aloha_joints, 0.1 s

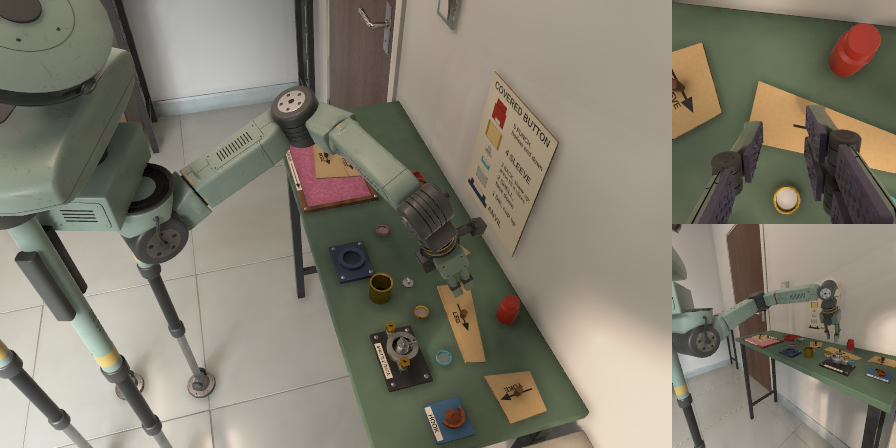R joints -39 110 85 96 94 89 -80, 819 -61 936, 38 16 -91, 38 -92 -1, 32. Torso joints 583. Base. Camera 591 -670 1740, -1 68 -73, 100 2 1
[-0.688, 1.924, 1.478, 1.679, 1.634, 1.553, -1.400, 0.27, 0.583, 0.000, 0.000, 0.000]

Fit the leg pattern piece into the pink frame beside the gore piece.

[-0.598, 1.913, 1.513, 1.607, 1.659, 1.539, -1.396, 0.27, 0.583, 0.000, 0.000, 0.000]
